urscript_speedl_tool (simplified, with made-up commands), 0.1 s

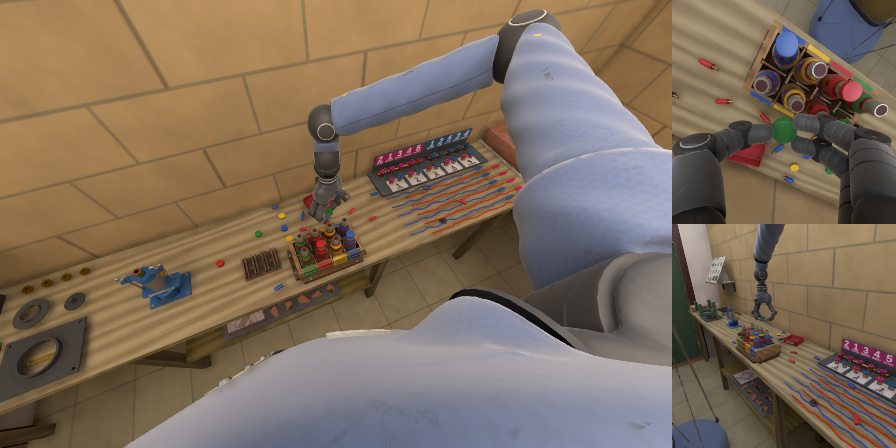R -29 721 515, -1 100 0, -65 -1 -76, 21, tips 0 -24 158, 15 19 161, -15 20 161. Base. Head -15 57. Camera 1746, 0 84 54, 100 0 0

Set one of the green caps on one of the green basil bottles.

speedl(in_tool([-0.061, 0.221, -0.003, 0.00, 0.00, 0.00]), a=5)
rq_move(245)
set_thumb([0.000, 0.000, 0.000])
set_index([0.000, 0.000, 0.000])
set_middle([0.000, 0.000, 0.000])
set_base([0.000, 0.000, 0.00])
set_head([0.00, 0.00])
